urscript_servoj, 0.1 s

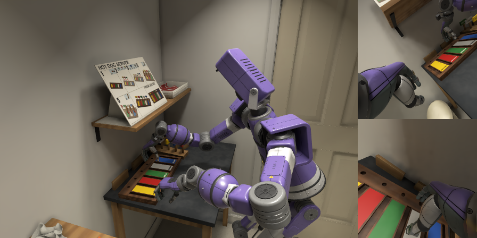R joints 65 19 -12 82 10 -94 30, 608 -274 90, -16 7 -98, 90 -41 -17, 73, tips 15 3 124, 21 90 125, 4 90 125, -13 91 122. L joints 102 66 -95 124 36 -38 53, 504 146 143, 22 -13 -97, -84 48 -26, 25, tips 15 -27 124, 21 -67 125, 4 -67 126, -13 -67 122. Torso joints 425. Base. Camera 462 947 792, -2 -94 -34, -100 3 -2
servoj([1.1326, 0.3372, -0.2051, 1.4388, 0.1830, -1.6406, 0.5236]) # right
rq_move(62) # right
set_thumb([0.015, 0.003, 0.124]) # right
set_index([0.021, 0.090, 0.125]) # right
set_middle([0.004, 0.090, 0.125]) # right
set_ring([-0.013, 0.091, 0.122]) # right
servoj([1.7852, 1.1458, -1.6527, 2.1594, 0.6205, -0.6557, 0.9199]) # left
rq_move(189) # left
set_thumb([0.015, -0.027, 0.124]) # left
set_index([0.021, -0.067, 0.125]) # left
set_middle([0.004, -0.067, 0.126]) # left
set_ring([-0.013, -0.067, 0.122]) # left
set_torso([0.425])
set_base([0.000, 0.000, 0.0000])

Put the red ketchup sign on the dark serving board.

servoj([1.1293, 0.3390, -0.2038, 1.4467, 0.1837, -1.6442, 0.5242]) # right
rq_move(61) # right
servoj([1.7847, 1.1480, -1.6516, 2.1651, 0.6175, -0.6582, 0.9226]) # left
rq_move(188) # left
set_index([0.021, -0.066, 0.125]) # left
set_middle([0.004, -0.066, 0.125]) # left
set_base([0.010, 0.002, 0.0671])
